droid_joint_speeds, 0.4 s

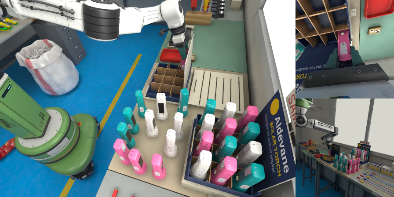R joints 31 82 -110 90 63 -69 90, 962 49 124, 29 -11 -95, 37 93 0, 38. Torso joints 514. Base. Camera 786 -618 630, -5 63 -78, 99 -6 -11

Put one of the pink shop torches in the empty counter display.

[0.00, 0.00, 0.00, -0.01, 0.00, 0.00, 0.00, 0.46, 0.000, 0.000, 0.000, 0.000]
